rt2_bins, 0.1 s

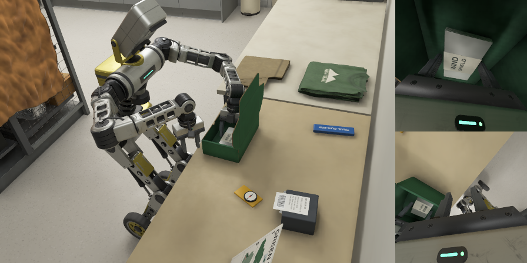R 424 -217 940, 0 0 -100, -63 -78 0, 44. L 486 23 820, 1 -34 -94, 100 2 0, 86. Base. Camera 1006 -1095 1889, -40 65 -64, 89 45 -10

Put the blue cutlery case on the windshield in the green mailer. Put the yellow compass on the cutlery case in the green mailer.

0 128 128 128 128 128 128 153 128 128 139 128 128 128 57 128 128 128
